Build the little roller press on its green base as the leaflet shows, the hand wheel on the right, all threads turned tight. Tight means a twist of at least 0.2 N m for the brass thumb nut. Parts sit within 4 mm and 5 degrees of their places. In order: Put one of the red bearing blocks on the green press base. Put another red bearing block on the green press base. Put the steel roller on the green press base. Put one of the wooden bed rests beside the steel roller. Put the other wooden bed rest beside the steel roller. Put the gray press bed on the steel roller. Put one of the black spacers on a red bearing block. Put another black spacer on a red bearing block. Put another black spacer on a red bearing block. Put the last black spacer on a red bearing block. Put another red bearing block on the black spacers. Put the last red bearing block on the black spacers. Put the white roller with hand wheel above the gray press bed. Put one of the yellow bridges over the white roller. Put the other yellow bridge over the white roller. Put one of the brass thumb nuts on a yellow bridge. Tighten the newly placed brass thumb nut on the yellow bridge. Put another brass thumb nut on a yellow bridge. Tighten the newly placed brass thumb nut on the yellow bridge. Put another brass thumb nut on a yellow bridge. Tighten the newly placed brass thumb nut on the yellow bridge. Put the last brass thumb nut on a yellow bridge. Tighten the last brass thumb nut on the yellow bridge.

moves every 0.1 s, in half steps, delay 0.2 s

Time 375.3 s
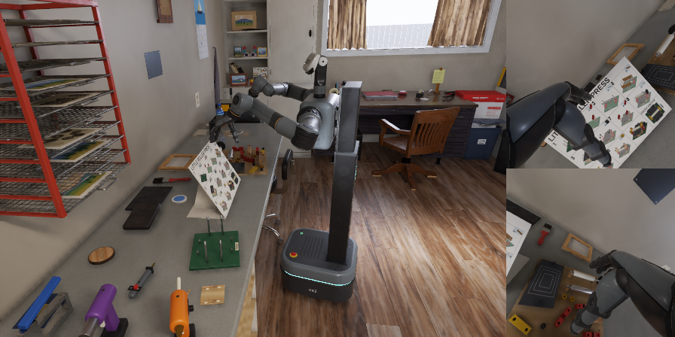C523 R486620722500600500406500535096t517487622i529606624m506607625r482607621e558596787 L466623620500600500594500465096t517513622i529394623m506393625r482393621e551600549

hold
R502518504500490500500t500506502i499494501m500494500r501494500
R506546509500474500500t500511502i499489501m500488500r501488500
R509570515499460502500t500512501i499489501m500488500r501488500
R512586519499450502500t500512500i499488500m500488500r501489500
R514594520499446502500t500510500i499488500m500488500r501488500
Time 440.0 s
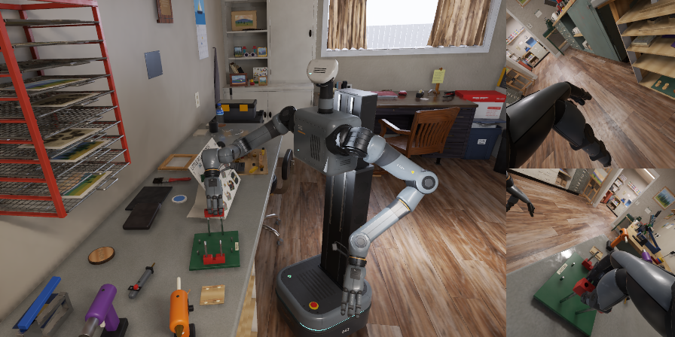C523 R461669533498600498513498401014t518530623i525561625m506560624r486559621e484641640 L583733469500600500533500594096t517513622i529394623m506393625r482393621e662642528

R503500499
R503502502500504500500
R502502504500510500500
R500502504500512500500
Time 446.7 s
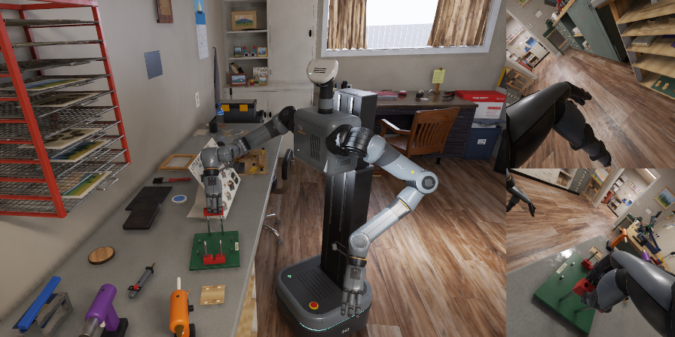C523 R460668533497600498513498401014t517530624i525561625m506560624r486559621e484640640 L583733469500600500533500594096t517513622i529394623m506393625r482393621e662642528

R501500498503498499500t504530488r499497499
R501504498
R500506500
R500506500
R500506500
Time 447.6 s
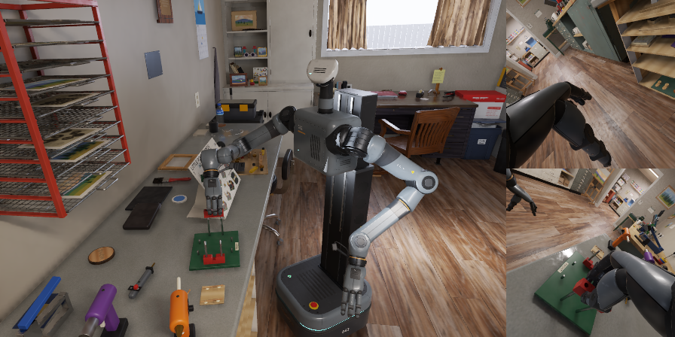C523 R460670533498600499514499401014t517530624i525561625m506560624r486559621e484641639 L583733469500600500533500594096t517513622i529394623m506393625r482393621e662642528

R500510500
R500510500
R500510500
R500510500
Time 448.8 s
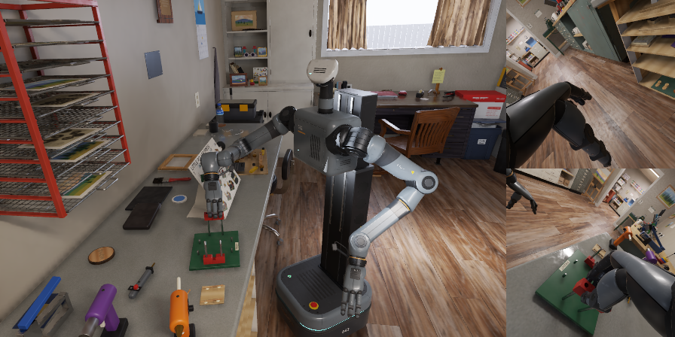C523 R460673533498600499514499401014t517530624i525561625m506560624r486559621e485642640 L583733469500600500533500594096t517513622i529394623m506393625r482393621e662642528

hold
R500500500500502500500
R501502498500500500500
R503502499500498500500
hold
R502502501500502500500
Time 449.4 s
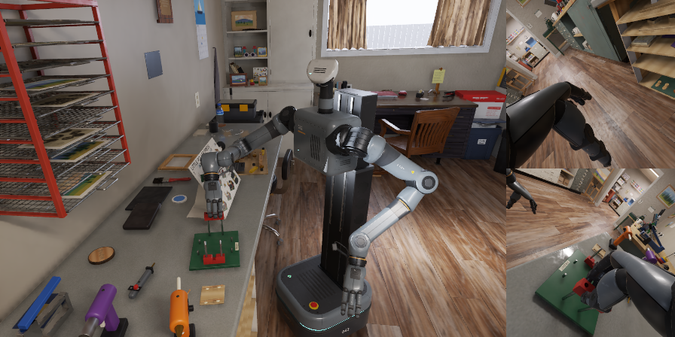C523 R460673533498600499514499401014t517530624i525561625m506560624r486559621e485642639 L583733469500600500533500594096t517513622i529394623m506393625r482393621e662642528

R501502503500506500500
R499502502500508500500
R497500501500506500500t502530488i499483493r499497499
R496498500500504500500
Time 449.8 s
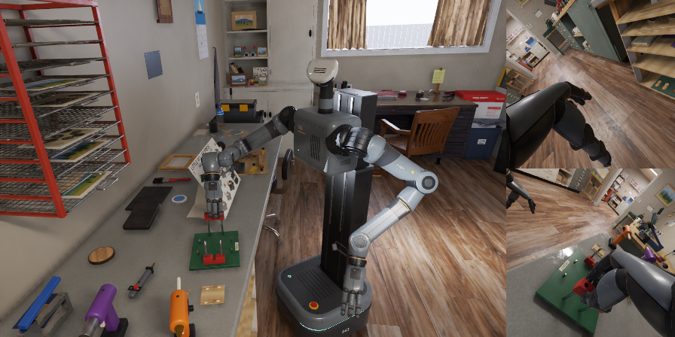C523 R460674533498600499510499400014t517530624i525561625m506560624r486560621e485642640 L583733469500600500533500594096t517513622i529394623m506393625r482393621e662642528

R498500499
hold
R501502498499496502500
R501502498500494500500
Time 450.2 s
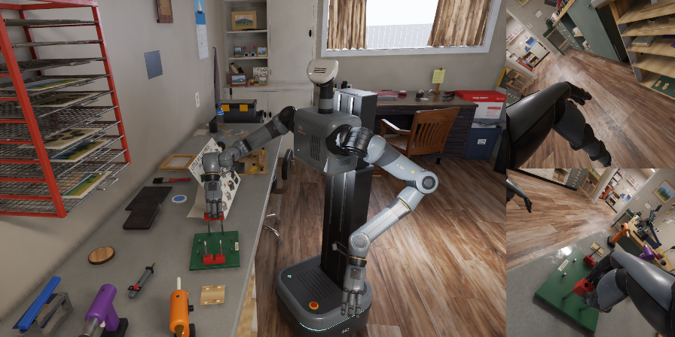C523 R460674533498600499508499400014t517530624i525561624m506560624r486560621e485642640 L583733469500600500533500594096t517513622i529394623m506393625r482393621e662642528

R503502499500494500500
R502500501500494500500
R501500503500494500500
R499500502
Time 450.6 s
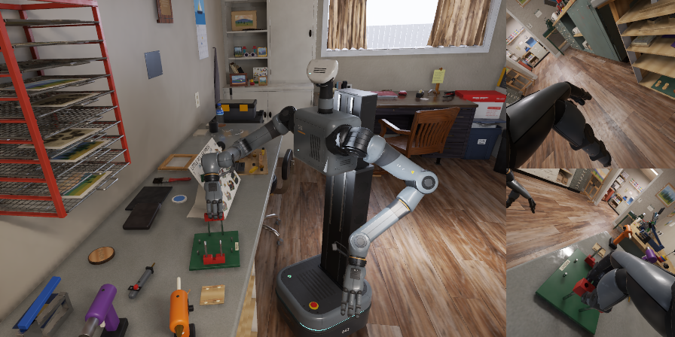C523 R460674533498600499513499401014t517530624i525561624m506560624r486560621e485642640 L583733469500600500533500594096t517513622i529394623m506393625r482393621e662642528

R497502501500502500500
R497502498500504500500
R499502497500506500500
R501502498
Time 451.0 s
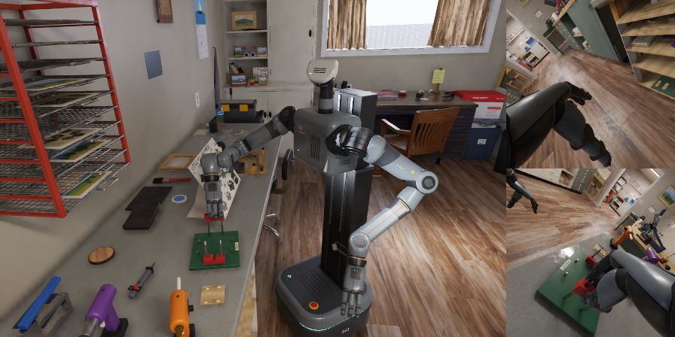C523 R460675533498600499512500401014t517530624i525561624m506560624r486560621e485642640 L583733469500600500533500594096t517513622i529394623m506393625r482393621e662642528

hold
R500502500
hold
hold
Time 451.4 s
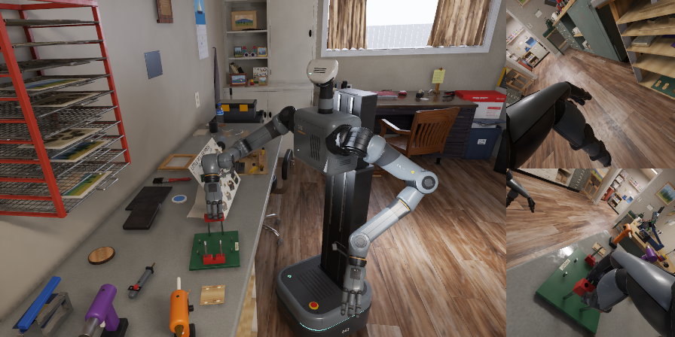C523 R460675533498600499511499401014t517530624i525561624m506560624r486560621e485643640 L583733469500600500533500594096t517513622i529394623m506393625r482393621e662642528

R500504500
R500522500
R500542500
R500554500
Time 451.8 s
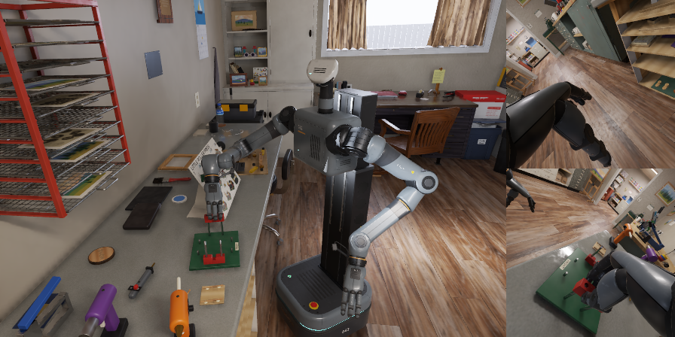C523 R460678533498600499511500401014t517530624i525561624m506560624r486560621e486643640 L583733469500600500533500594096t517513622i529394623m506393625r482393621e662642528

R500556500
R500548500t504530488r499497499
R500540500499500502500
R500532500
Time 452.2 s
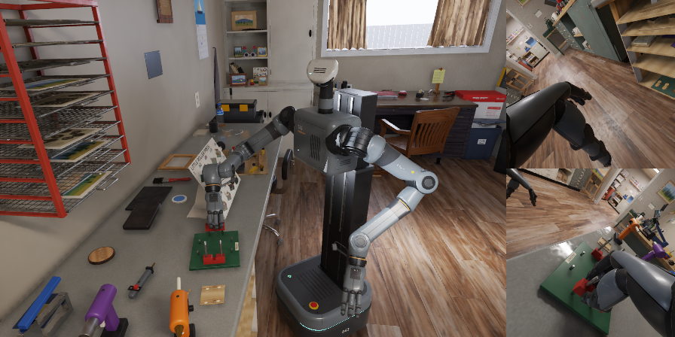C523 R460690533498600499511500401014t517530624i525561624m506560624r486560621e488647640 L583733469500600500533500594096t517513622i529394623m506393625r482393621e662642528

R500524500
R500512500
hold
hold
